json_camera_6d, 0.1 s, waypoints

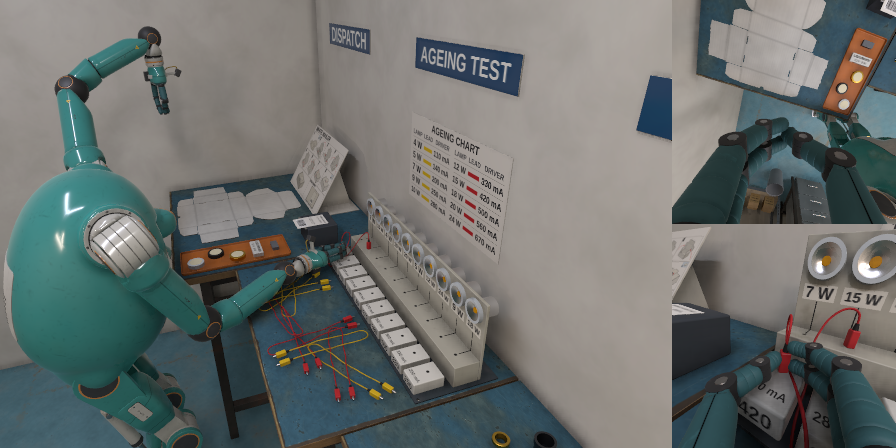R 12 76 1556, 71 -31 63, 69 11 -72, 6, tips 0 -11 145, 12 12 146, -12 11 147. L -604 -402 1635, 4 89 45, 54 36 -76, 0, tips 0 6 145, 12 -3 146, -12 -3 146. Base. Camera 824, -3 -89 -45
{"right": {"position": [0.012, 0.076, 1.556], "rotation": [-0.149, -0.944, -0.293, 0.688, 0.114, -0.717], "gripper": 0.006, "thumb": [0.000, -0.011, 0.145], "index": [0.012, 0.012, 0.146], "middle": [-0.012, 0.011, 0.147]}, "left": {"position": [-0.604, -0.402, 1.635], "rotation": [0.839, -0.272, 0.470, 0.542, 0.362, -0.758], "gripper": 0.000, "thumb": [0.000, 0.006, 0.145], "index": [0.012, -0.003, 0.146], "middle": [-0.012, -0.003, 0.146]}, "base": [0.000, 0.000, 0.000]}

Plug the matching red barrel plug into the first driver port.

{"right": {"position": [0.012, 0.076, 1.557], "rotation": [-0.146, -0.946, -0.291, 0.688, 0.114, -0.717], "gripper": 0.003, "thumb": [0.000, -0.012, 0.144], "index": [0.012, 0.014, 0.145], "middle": [-0.012, 0.011, 0.145]}, "left": {"position": [-0.604, -0.402, 1.635], "rotation": [0.840, -0.271, 0.470, 0.541, 0.361, -0.759], "gripper": 0.000, "thumb": [0.000, 0.005, 0.144], "index": [0.012, -0.001, 0.145], "middle": [-0.012, -0.001, 0.145]}, "base": [0.000, 0.000, 0.000]}
